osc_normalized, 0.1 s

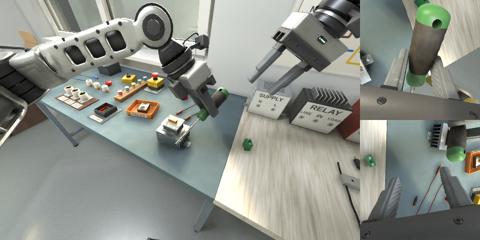R 431 -158 257, 0 46 -89, 0 89 46, 54. L 397 -35 195, 0 -56 -83, -79 -50 34, 31. Base. Head 6 42. Camera 123 9 399, 74 8 -67, 11 -99 0

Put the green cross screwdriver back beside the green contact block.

[0.047, -0.146, -0.046, -0.100, 0.003, 0.000, 0.02, -0.011, -0.060, -0.046, 0.071, 0.148, 0.256, 1.00, 0.000, 0.000, 0.000, 0.000, 0.000]
